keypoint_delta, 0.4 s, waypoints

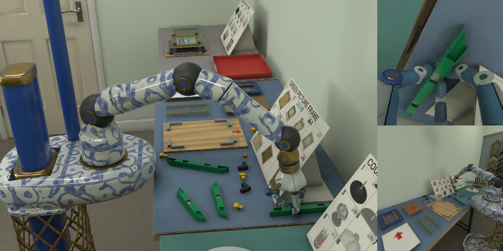R 284 883 1163, 13 99 5, -10 -4 99, 20, tips 0 -21 145, 14 9 144, -13 9 144. Base. Camera 901, -2 45 89, 100 4 0

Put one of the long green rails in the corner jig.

R496479497498498520502500481t500525487i475484484m524485484 B500500500
